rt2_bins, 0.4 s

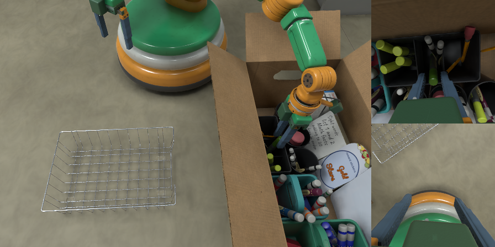R 277 23 292, 0 0 -100, 0 -100 0, 80. L 209 520 125, 10 -7 -99, -80 -60 -4, 28. Camera 702 545 807, -47 -32 -82, -56 83 -1

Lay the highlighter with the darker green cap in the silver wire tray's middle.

0 128 128 128 128 128 128 0 129 128 127 128 128 128 185
